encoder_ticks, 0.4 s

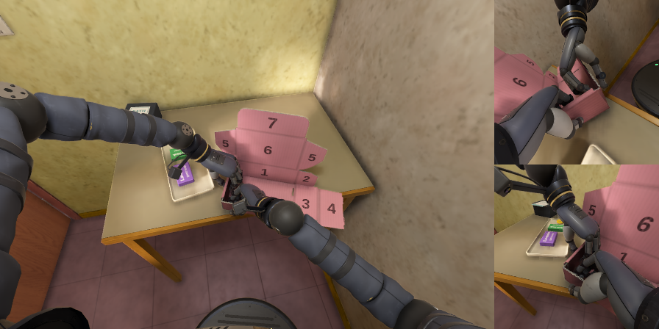R joints 13 19 -51 112 10 -56 60, 424 66 843, -4 54 -84, 99 15 5, 9, tips 15 34 124, 21 59 125, 4 59 125, -13 60 121, -27 61 109. L joints 90 30 -130 83 -25 34 87, 498 89 840, -1 -8 -100, 13 99 -8, 3, tips 16 -40 122, 21 -58 125, 5 -59 124, -13 -60 121, -27 -62 109. Torso joints 739. Base. Head 3 52. Camera 125 5 1442, 61 4 -79, 6 -100 0
2199,2261,1466,3324,2165,1407,2734,9,15,34,124,21,59,125,4,59,125,-13,60,121,-27,61,109,3068,2394,569,2995,1763,2430,3038,3,16,-40,122,21,-58,125,5,-59,124,-13,-60,121,-27,-62,109,739,0,0,2048,2088,2645

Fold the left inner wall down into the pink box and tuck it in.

2222,2268,1457,3304,2216,1420,2707,1,15,39,125,21,60,125,4,51,125,-13,52,121,-27,53,109,3067,2394,569,2995,1762,2429,3038,0,17,-66,109,20,-42,118,5,-49,120,-13,-58,121,-27,-61,109,739,0,0,2048,2087,2645
